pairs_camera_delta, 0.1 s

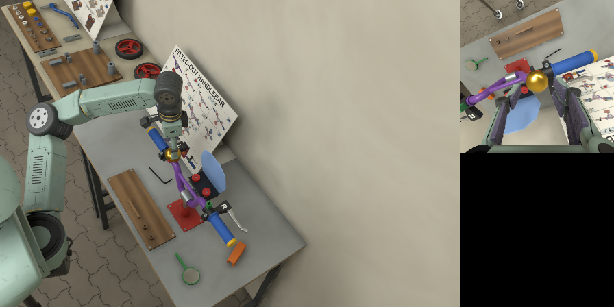R -176 -25 1254, -7 58 81, -23 -80 55, 58. Base. Camera 1263, 14 -61 -78

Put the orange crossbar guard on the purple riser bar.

position x=+5 y=-2 z=-3 rotation rx=-0.6 ry=-1.1 rz=-2.1 | base forward=+0 left=+0 turn_left=+0.0
